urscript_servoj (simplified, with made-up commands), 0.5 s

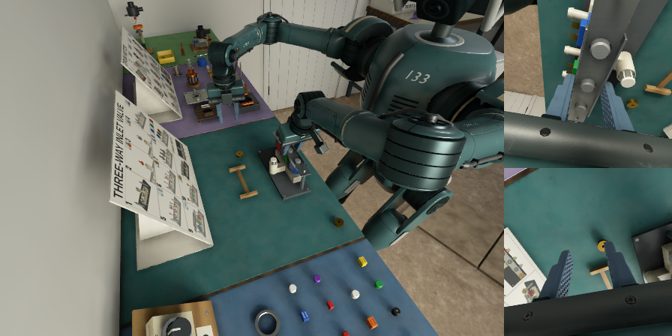R joints 95 52 -89 97 -87 94 -34, 480 -259 132, 0 0 -100, -98 18 0, 40. L joints 106 12 -107 112 -83 51 7, 336 -82 93, 0 -34 -94, 100 0 0, 34. Torso joints 389. Base. Camera 636 442 617, -22 -67 -71, -94 34 -3
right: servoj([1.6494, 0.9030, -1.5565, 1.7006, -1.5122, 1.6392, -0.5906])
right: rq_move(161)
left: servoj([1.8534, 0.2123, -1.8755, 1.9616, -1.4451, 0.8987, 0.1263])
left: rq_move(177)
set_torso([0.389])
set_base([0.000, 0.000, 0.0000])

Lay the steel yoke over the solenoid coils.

right: servoj([1.6339, 0.8925, -1.5714, 1.7091, -1.5245, 1.6129, -0.6993])
left: servoj([1.8470, 0.2131, -1.8800, 1.9614, -1.4523, 0.8926, 0.1264])
left: rq_move(154)
